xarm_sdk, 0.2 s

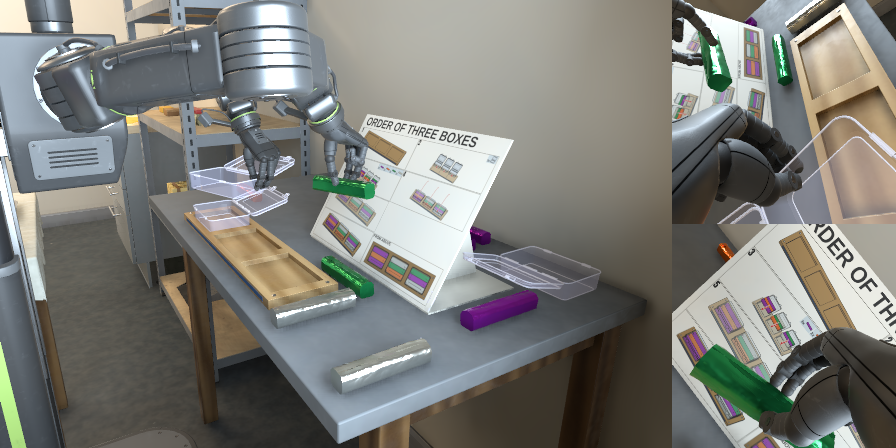R 485 -198 173, 0 0 -100, 97 25 0, 22, tips 12 21 104, 20 55 105, 5 56 105, -9 35 48, -18 34 44. L 393 1 130, -1 18 -98, -37 91 17, 0, tips 12 -34 104, 20 -43 104, 5 -43 105, -9 -36 47, -18 -35 43. Base. Camera 15 -992 391, 47 82 -32, 87 -50 -1
right.set_servo_cartesian([485.5, -197.7, 173.1, 179.9, -0.1, 104.5])
right.set_gripper_position(233)
right.move_thumb(12.4, 20.9, 104.2)
right.move_index(19.8, 55.5, 105.4)
right.move_middle(5.0, 55.8, 104.9)
right.move_ring(-8.7, 34.9, 47.5)
right.move_little(-18.1, 34.0, 43.5)
left.set_servo_cartesian([392.6, 0.7, 129.9, 170.4, 3.5, -158.3])
left.set_gripper_position(0)
left.move_thumb(12.4, -33.8, 104.0)
left.move_index(20.4, -43.3, 104.5)
left.move_middle(5.4, -42.8, 105.4)
left.move_ring(-8.9, -35.8, 46.8)
left.move_little(-18.3, -34.7, 43.1)
base.move(0.0, 0.0, 0.0)

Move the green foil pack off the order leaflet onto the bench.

right.set_servo_cartesian([485.6, -198.2, 173.0, 179.8, -0.2, 104.5])
right.set_gripper_position(78)
right.move_thumb(13.6, 35.0, 100.4)
right.move_index(18.8, 47.1, 103.3)
right.move_middle(5.4, 49.3, 102.1)
right.move_ring(-8.8, 35.0, 47.2)
right.move_little(-17.7, 34.0, 43.5)
left.set_servo_cartesian([371.8, -66.8, 89.4, 169.3, 2.4, -172.9])
left.move_thumb(14.9, -62.8, 88.1)
left.move_index(17.0, -32.2, 99.2)
left.move_middle(3.5, -28.6, 97.0)
left.move_ring(-9.1, -36.1, 46.4)
left.move_little(-17.7, -33.9, 43.7)
base.move(-0.1, 0.0, 0.0)
